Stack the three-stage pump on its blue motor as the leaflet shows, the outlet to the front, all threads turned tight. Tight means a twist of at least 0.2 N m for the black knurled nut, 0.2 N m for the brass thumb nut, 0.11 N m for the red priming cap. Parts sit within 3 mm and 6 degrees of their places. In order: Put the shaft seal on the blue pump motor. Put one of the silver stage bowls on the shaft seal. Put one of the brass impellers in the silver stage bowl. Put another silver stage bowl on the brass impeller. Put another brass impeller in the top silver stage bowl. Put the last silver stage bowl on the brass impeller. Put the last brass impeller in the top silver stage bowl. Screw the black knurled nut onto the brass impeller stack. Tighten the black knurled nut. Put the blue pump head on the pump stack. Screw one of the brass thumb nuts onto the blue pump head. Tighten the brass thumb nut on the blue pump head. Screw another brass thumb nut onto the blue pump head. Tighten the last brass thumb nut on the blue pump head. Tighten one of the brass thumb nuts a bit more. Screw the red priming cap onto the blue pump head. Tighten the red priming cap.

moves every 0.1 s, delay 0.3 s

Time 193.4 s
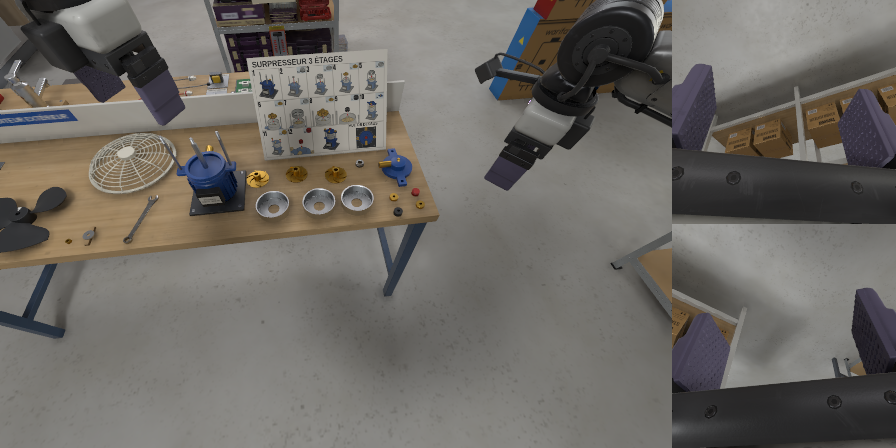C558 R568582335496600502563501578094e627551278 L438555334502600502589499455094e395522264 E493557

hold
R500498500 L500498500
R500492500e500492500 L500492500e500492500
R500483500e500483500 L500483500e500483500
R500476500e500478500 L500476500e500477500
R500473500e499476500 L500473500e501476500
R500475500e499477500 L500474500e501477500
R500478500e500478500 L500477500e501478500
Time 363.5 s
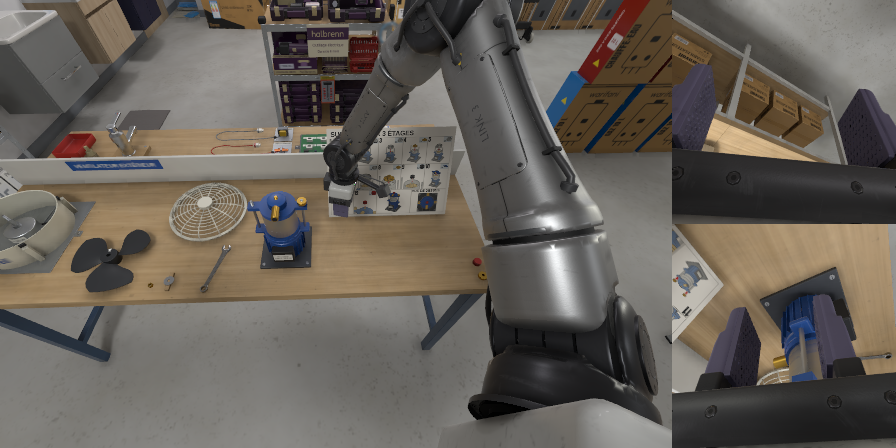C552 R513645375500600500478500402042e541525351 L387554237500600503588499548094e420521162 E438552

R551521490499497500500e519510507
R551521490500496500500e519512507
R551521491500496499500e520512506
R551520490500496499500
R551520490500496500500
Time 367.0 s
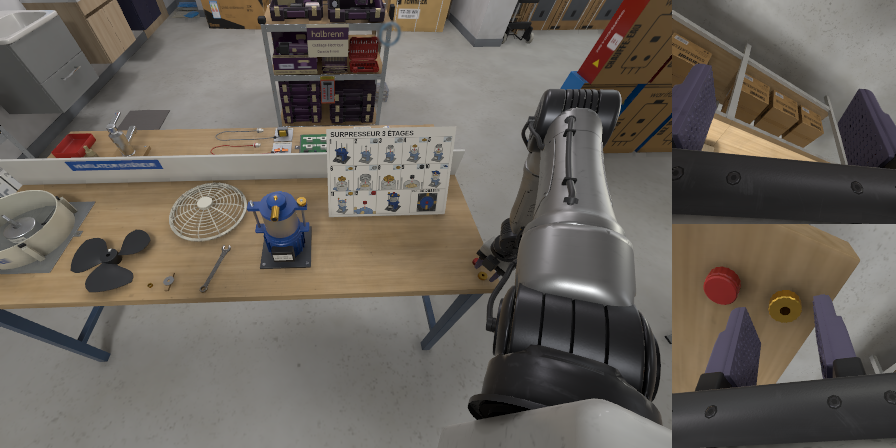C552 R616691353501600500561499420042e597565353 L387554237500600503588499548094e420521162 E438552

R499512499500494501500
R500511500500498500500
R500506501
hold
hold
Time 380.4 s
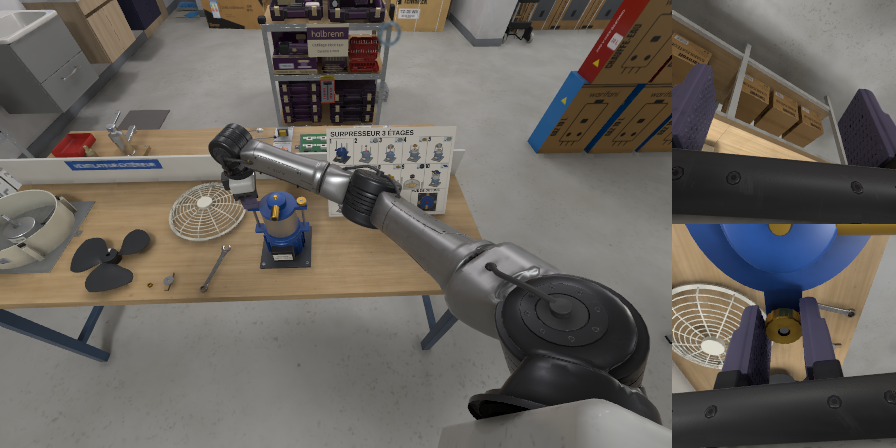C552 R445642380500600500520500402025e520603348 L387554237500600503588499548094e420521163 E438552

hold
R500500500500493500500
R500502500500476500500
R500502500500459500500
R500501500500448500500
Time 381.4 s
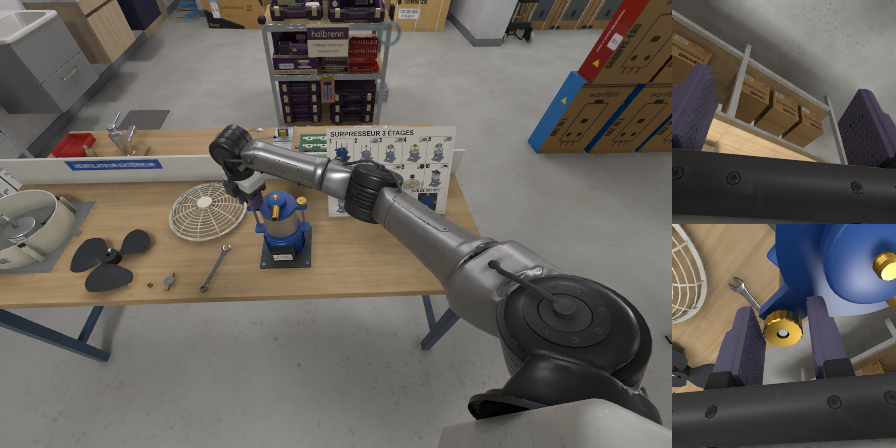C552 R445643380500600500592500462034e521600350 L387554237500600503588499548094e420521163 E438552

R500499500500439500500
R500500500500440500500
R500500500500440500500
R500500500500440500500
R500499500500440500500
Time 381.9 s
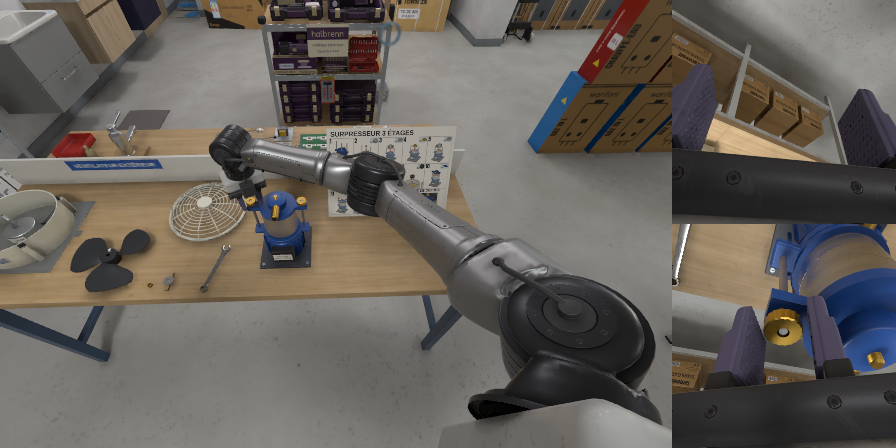C552 R445643380500600500575500567034e522597351 L387554237500600503588499548094e420521163 E438552

R500500500500440500500
R500500501500440500500
R500500501500440499500
R500500500500440499500
R500499499499439500500
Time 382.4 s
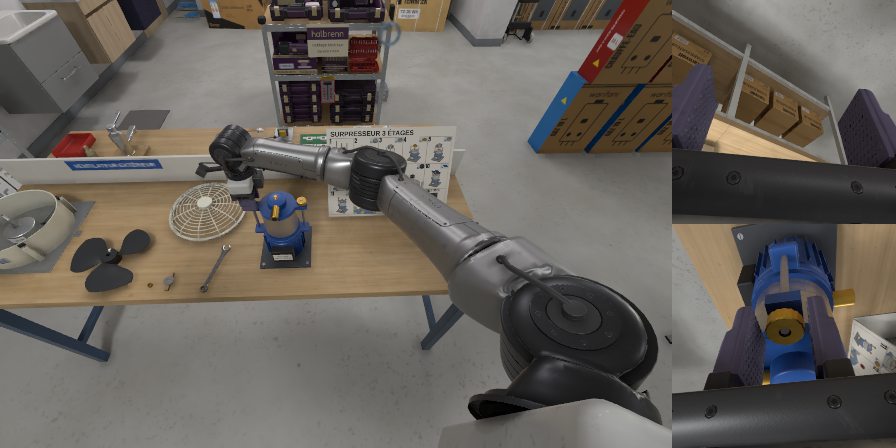C552 R445643380500600501473499596034e522594352 L387554237500600503588499548094e420521163 E438552

R500499500499440500500
R500500500500440500500
R500500500500440500500e500500500
R500500500500439500500
R500500500500440500500
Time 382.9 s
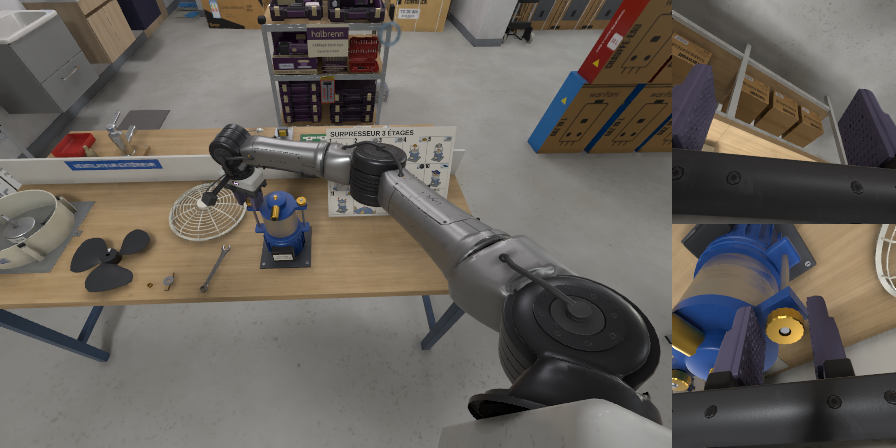C552 R445642380500600500402500518034e522591353 L387554237500600503588499548094e420521163 E438552

R500500500500445500500
R500500500500456500500
R500500500500470500466
R500500500500485499500
hold
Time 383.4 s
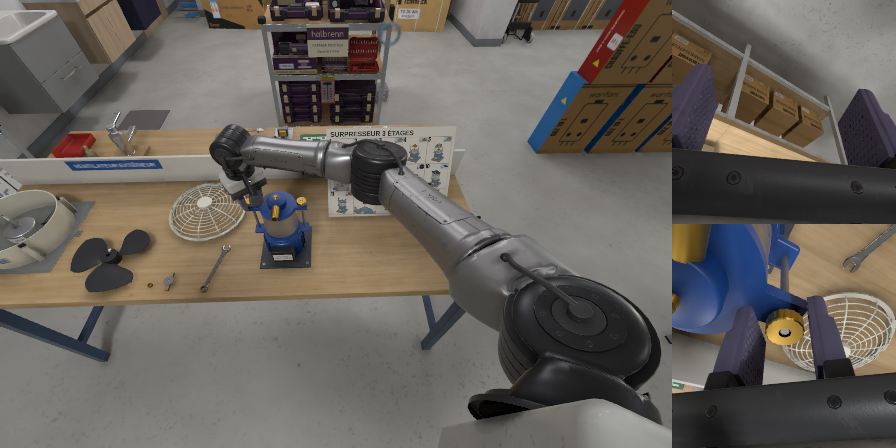C552 R445642380500600500433500426034e523591353 L387554237500600503588499548094e420521163 E438552

R500500500500500500500
R500500500
hold
hold
hold
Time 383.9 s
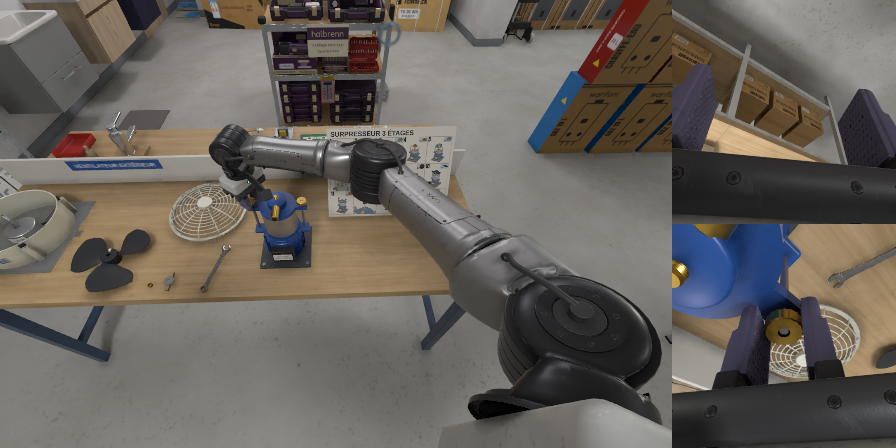C552 R445642380500600500443501418026e522590353 L387554237500600503588499548094e420521163 E438552

R500500500500519500500
R500500500500538500500
R500500500500551500500
R500500500500557500500
R500500500500560500500
R500500500500560500500
R500500500501560500500
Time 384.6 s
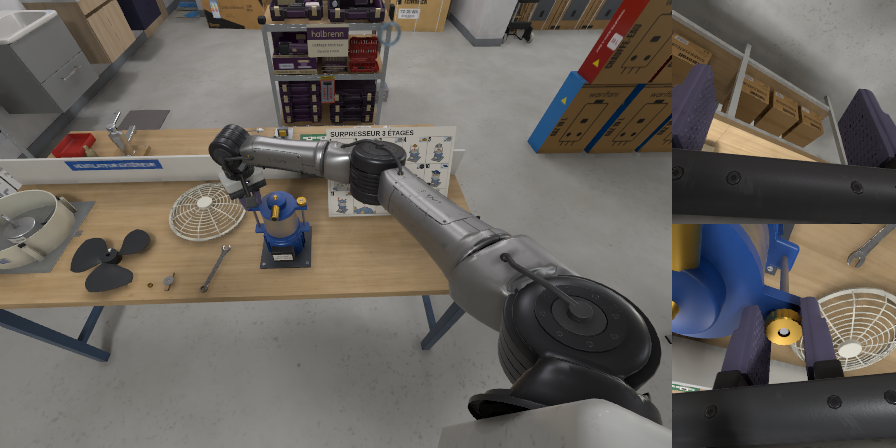C552 R445642380501600500407501463026e522591353 L387554237500600503588499548094e420521163 E438552

R500500500501560500500
R501500500500560500500
R501500500500561500500
R501500500501561500500
R501500500501560500500e500508498
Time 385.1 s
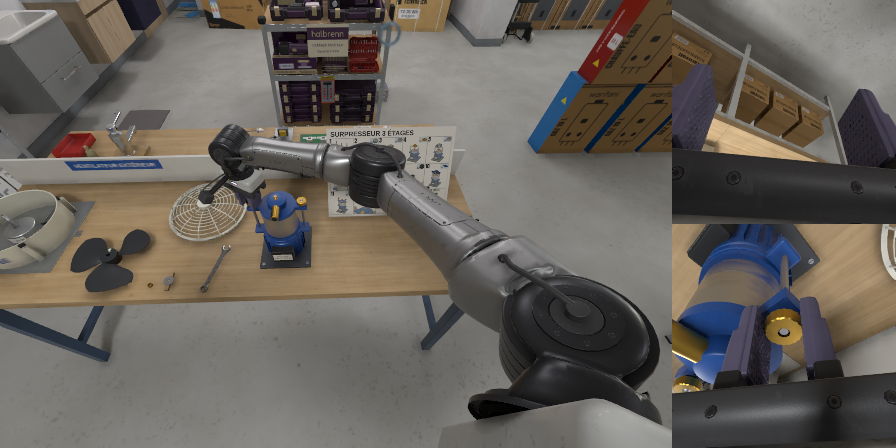C552 R445643380501600500425501567026e522593353 L387554237500600503588499548094e420521163 E438552

R501500500501560500500
R501500500501560500500
R501500500500561500500
R501500500500561500500
R501500500501560500500
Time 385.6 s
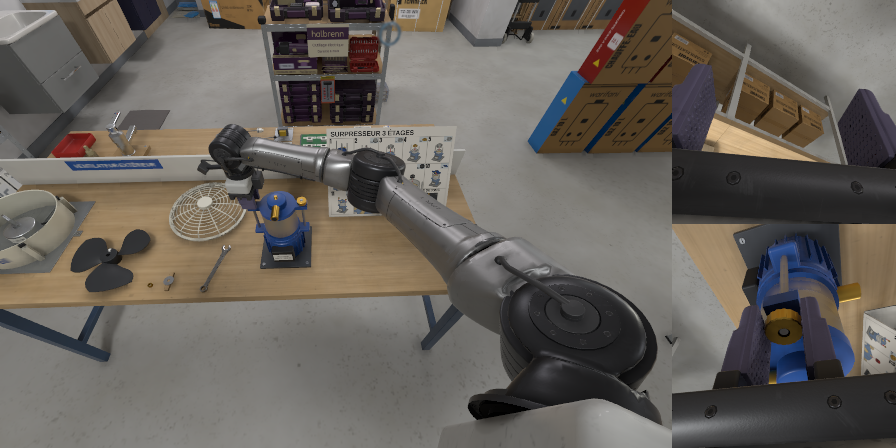C552 R445642380500600500527500596026e522596352 L387554237500600503588499548094e420521163 E438552

R501500500500560500500
R501500500500560500500
R501500500500560499500
R500500500500561500500
R500500500500561500500
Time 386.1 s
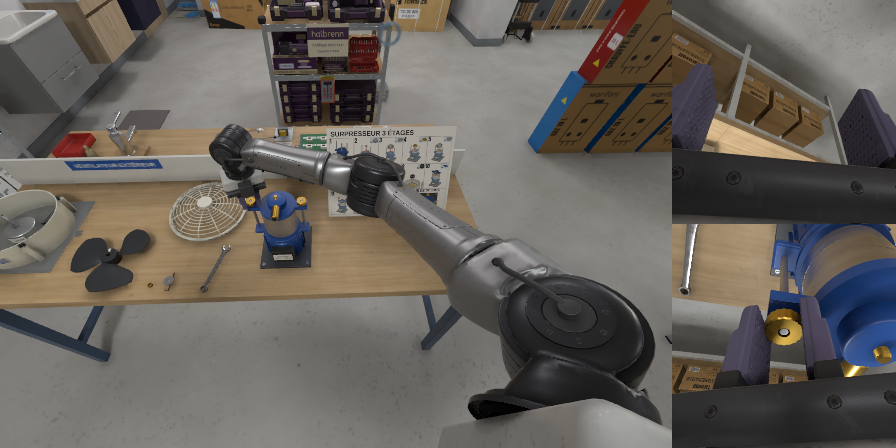C552 R445642380500600500598500517026e522599351 L387554237500600503588499548094e420521163 E438552

R500500500500560500500
R500500500500558500500e497509495
R500500500500548500500
R500500500500535500510
R500500500500519500508
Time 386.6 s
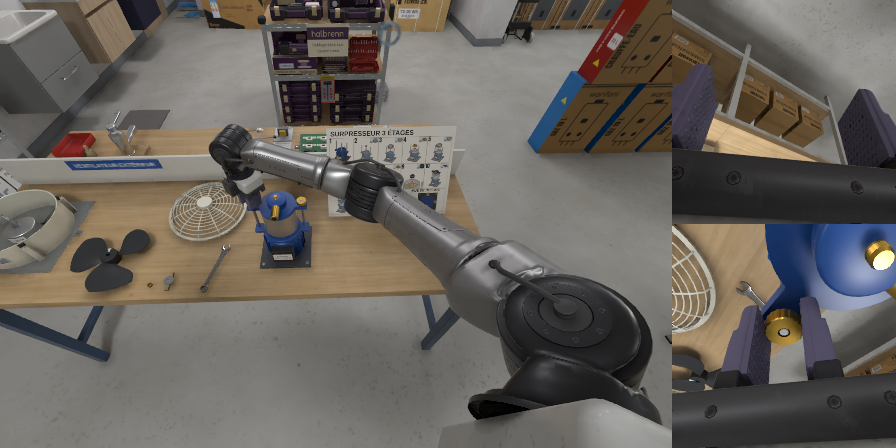C552 R445642380500600500559500419026e520602349 L387554237500600503588499548094e420521163 E438552

hold
hold
hold
hold
hold
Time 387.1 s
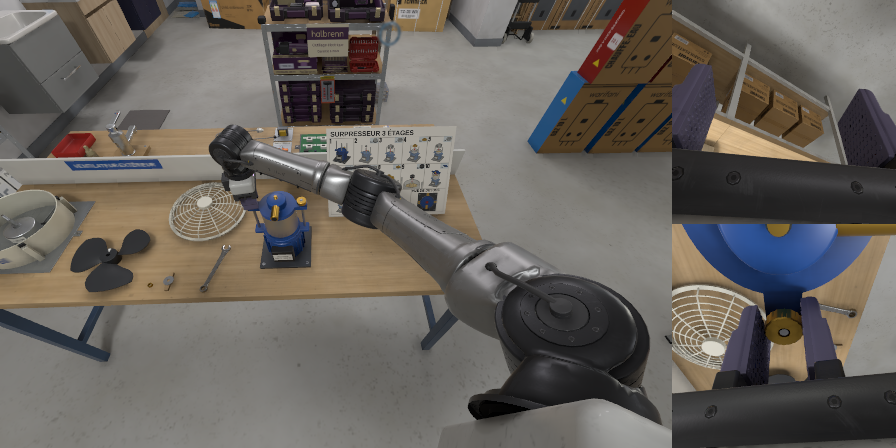C552 R445643380500600500519500402035e520603348 L387554237500600503588499548094e420521163 E438552

hold
R500500500500481500500
R500500500500462500500
R500499500500450500500
R501500500500443500500
R501500500500440500500
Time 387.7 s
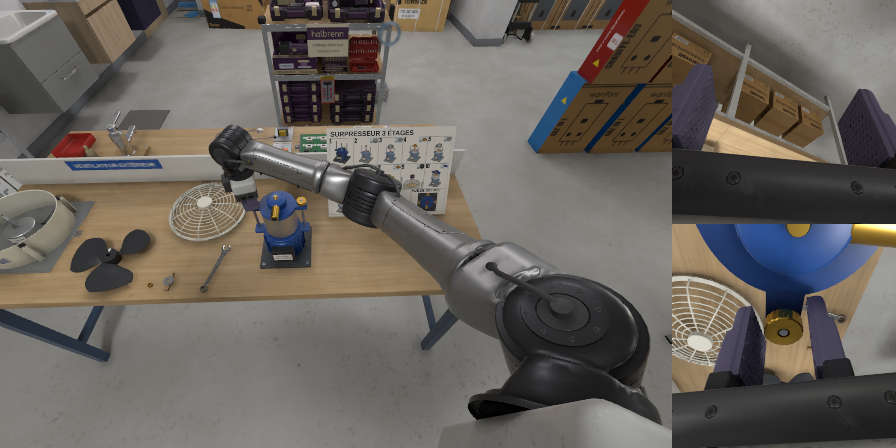C552 R445643380500600500545500411034e520602349 L387554237500600503588499548094e420521163 E438552

R500500500500440500500
R499500500500440500500
R500500500500440500500
R500499500500440500500
R501499500500439500500
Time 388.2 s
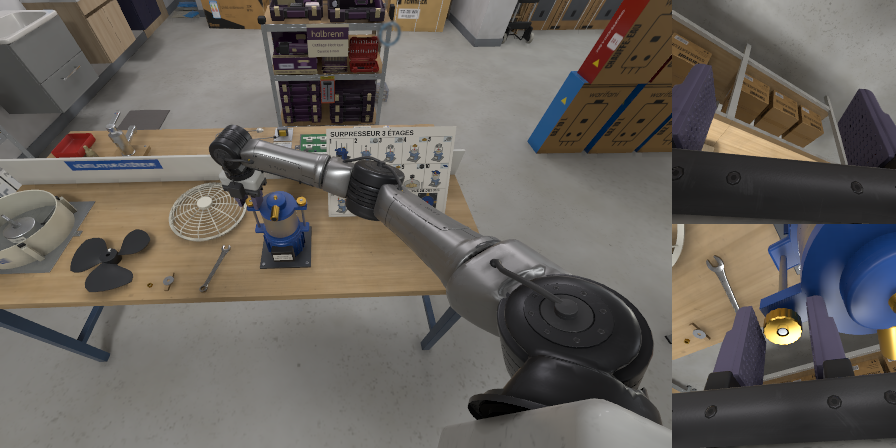C552 R445643380500600500600500498034e521599350 L387554237500600503588499548094e420521163 E438552

R500500500500439500500
R500500500500440500500
R500500500500440500500
R500500500500439500500
R500499500500440500500
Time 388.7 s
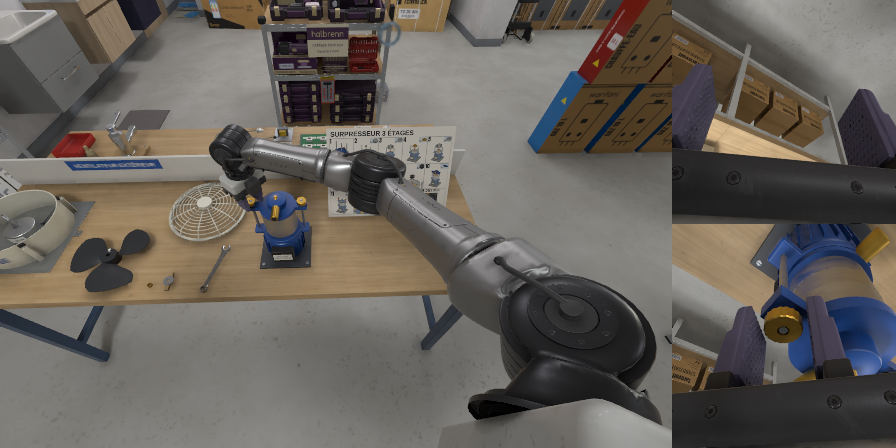C552 R445643380500600500545500589034e522596352 L387554237500600503588499548094e420521163 E438552

R500500500500440500500
R500500500500440499500
R500500500500440499500
R500499500499440500500e500499500
R500500500499440500500
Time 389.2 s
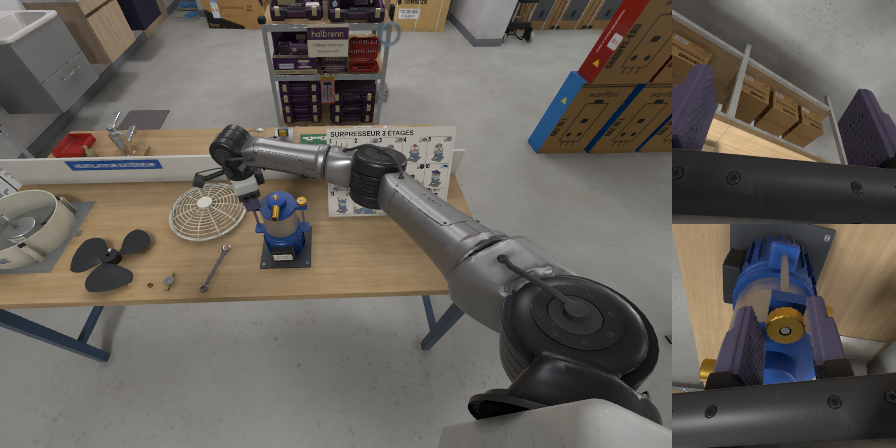C552 R446643380500600500439500580034e522593353 L387554237500600503588499548094e420521163 E438552

R500501500500439500500
R500500500500439500500
R500499500500440500500
R500499500500442500500
R500500500500452500500
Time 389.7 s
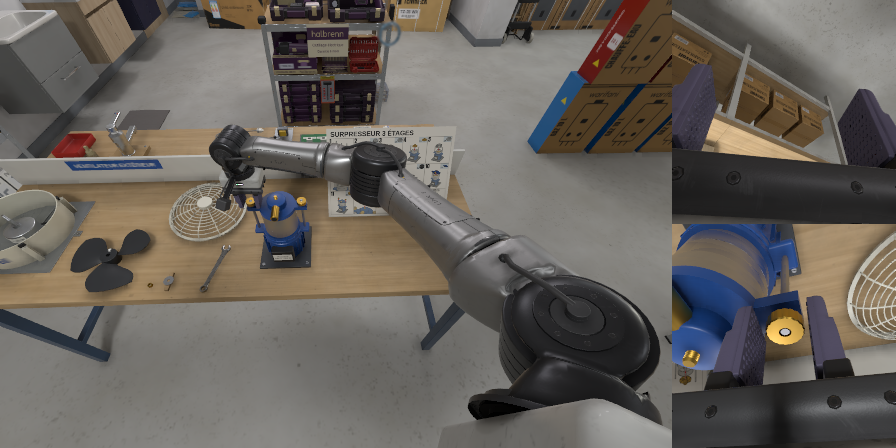C552 R445643380500600500402500480034e522592353 L387554237500600503588499548094e420521163 E438552

R500500500500465500466
R500500500500481500500
hold
hold
hold
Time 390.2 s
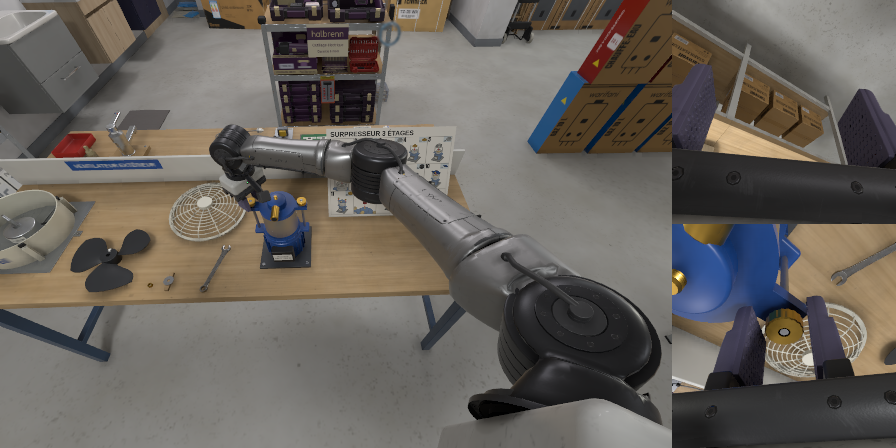C552 R445642380500600500443500418032e523590354 L387554237500600503588499548094e420521162 E438552

hold
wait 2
R500500500500519500500
R500500500500538500500
R500500500500551500500
R500500500500557500500
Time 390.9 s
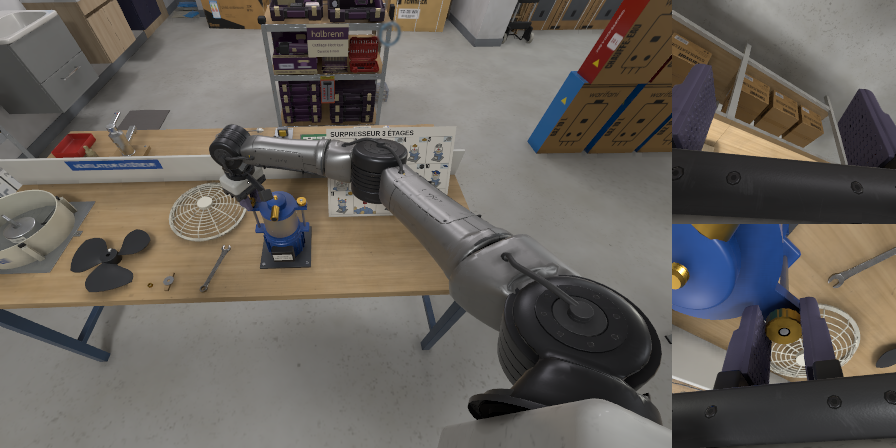C552 R445642380500600500441500419025e523590354 L387554237500600503588499548094e420521163 E438552

R500500500500560500500
R501500500500560500500
R501500500500560500500
R501500500500560500500
R501500500500560500500
